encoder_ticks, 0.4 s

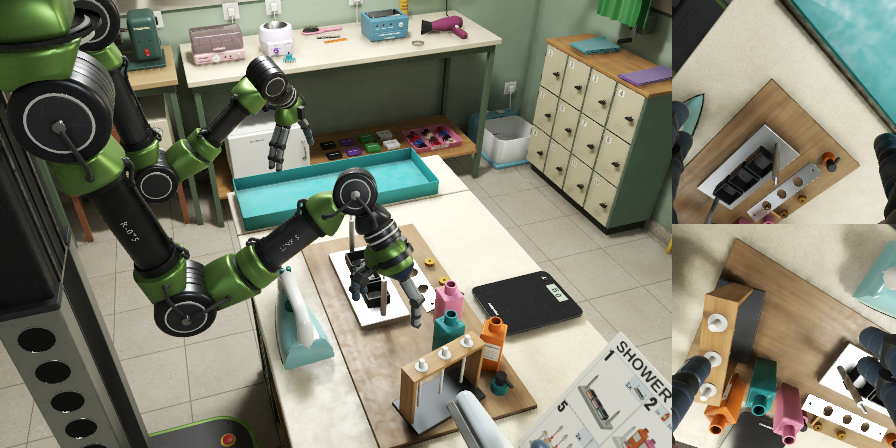R joints 1 7 116 -30 -96 -137, 513 -279 267, 0 3 -100, -58 81 2, 106, tips 0 -63 146, 12 61 147, -12 61 147. L joints 4 1 128 -22 -95 -153, 469 288 295, 0 0 -100, 77 64 0, 126, tips 0 75 145, 12 -74 147, -12 -74 147. Torso joints 823. Base. Camera 236 -979 1006, 21 78 -59, 96 -28 -3
2058,2129,3369,1705,952,493,106,0,-63,146,12,61,147,-12,61,147,2091,2062,3507,1793,967,309,126,0,75,145,12,-74,147,-12,-74,147,823,0,0,2048

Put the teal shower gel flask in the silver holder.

2014,2323,2982,1620,884,907,70,0,-42,145,12,42,146,-12,42,146,2091,2061,3509,1793,967,309,126,0,75,145,12,-74,147,-12,-74,147,823,0,0,2048
